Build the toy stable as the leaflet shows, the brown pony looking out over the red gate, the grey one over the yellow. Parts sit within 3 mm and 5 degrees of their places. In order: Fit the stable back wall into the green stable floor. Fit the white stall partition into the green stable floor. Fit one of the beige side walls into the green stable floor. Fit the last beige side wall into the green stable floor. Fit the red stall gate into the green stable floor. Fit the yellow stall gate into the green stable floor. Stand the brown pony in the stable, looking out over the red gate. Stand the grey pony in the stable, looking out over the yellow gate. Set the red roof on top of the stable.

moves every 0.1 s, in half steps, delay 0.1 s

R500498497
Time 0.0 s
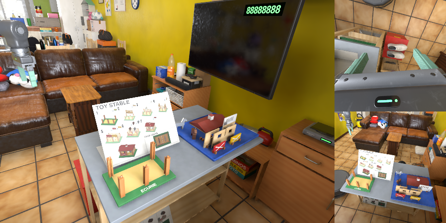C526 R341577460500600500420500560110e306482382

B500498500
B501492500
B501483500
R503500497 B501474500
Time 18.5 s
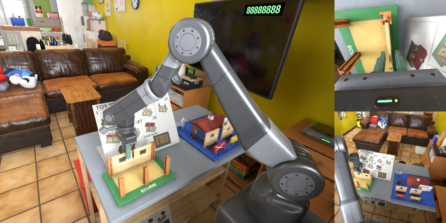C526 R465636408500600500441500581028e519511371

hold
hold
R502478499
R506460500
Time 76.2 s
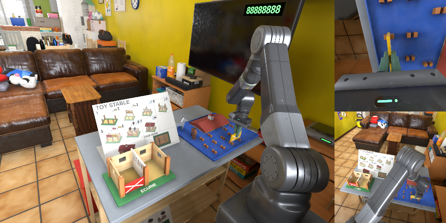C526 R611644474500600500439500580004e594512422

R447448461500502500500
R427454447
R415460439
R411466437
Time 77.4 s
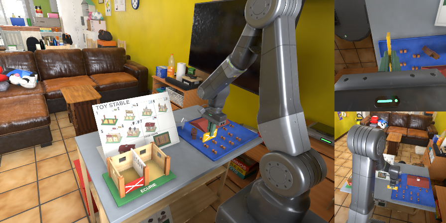C526 R560623438500600500440500580004e570489387

R408484434
R408484434
R409486436
R409488436
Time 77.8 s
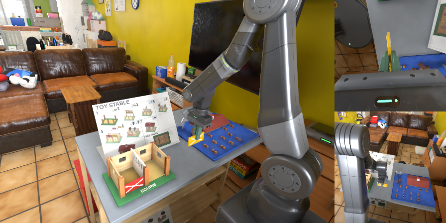C526 R540620424500600500441500581004e564487376

R408490437
R407490436
R407492436
R408494437
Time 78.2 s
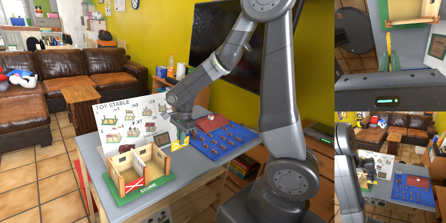C526 R520618410500600500441500581004e558486368

R412498439498502501500
R419504443
R438510459
R461512473
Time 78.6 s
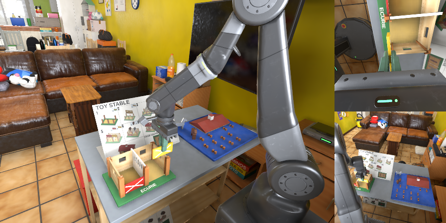C526 R503618397500600500441500581004e550488362

R481508487
hold
hold
hold
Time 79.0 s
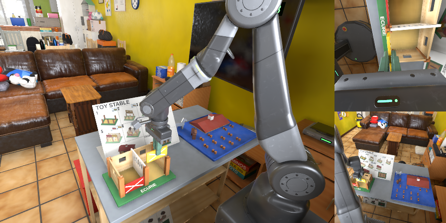C526 R499620395500600499442500581004e546490361

hold
hold
R504500502
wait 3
R503510500
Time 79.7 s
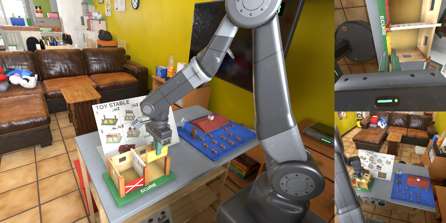C526 R499620395500600499441500581004e546490361

R503522500500500503500
R503530500
R503532500
R502542499
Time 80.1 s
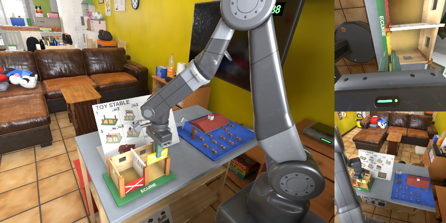C526 R499624395499600499442500581004e544491362

R500552500
R501560502
R503564500
R503560500
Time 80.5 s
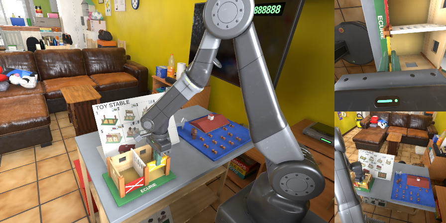C526 R499635395499600499442500581004e535497365

R503552500
R503538500
R503524500
R503510500
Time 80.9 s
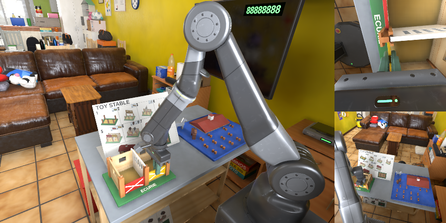C526 R499647395499600499442500581004e527504368

hold
hold
R503498500
hold
hold
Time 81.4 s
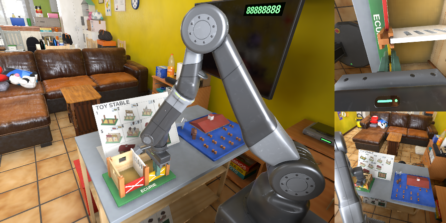C526 R499648395499600499442500581004e526504369

hold
hold
hold
hold
hold
R503498500500500500523
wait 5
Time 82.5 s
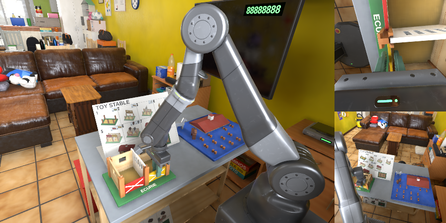C526 R499648395499600499442500581027e526504369

hold
hold
R502482499
R502462499
R503436500
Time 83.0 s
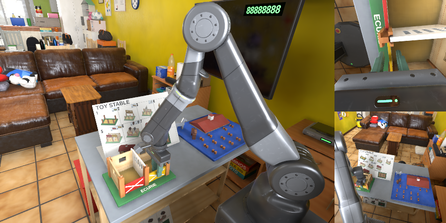C526 R499645395499600499442500581027e527503368

R504416505500498500500
R514408522500492500500
R527414540500486500514
R540432564500480500500
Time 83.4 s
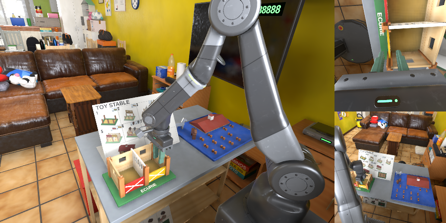C526 R501628398499600499438500579027e540494365

R548452580500474500500
R555472587500472500500
R556482589502470499500
R556492592502470499500
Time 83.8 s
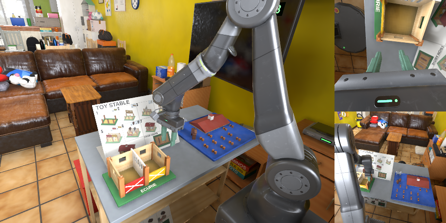C526 R511619415498600499425499566041e551489370

R557500593502468499500
R557504593502468499500
R557508593502470499500
R556512592502470499500
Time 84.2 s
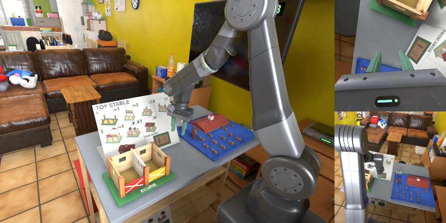C526 R523619436499600499411500546041e554491380

R556514592502470499500
R555516590502470499500
R556520589503470500500
R556524589503470500500
